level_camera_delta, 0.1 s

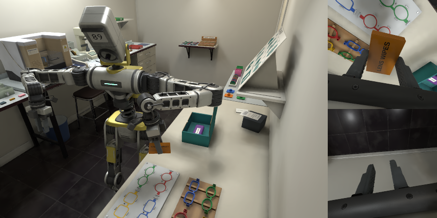R -611 556 819, -4 99 -13, 96 0 -29, 30. L -27 535 652, 21 98 1, -2 0 100, 54. Base. Camera 736, -1 48 88, 100 2 0

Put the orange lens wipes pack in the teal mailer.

R501500500500500500500 L500500501500500500498 B452499540
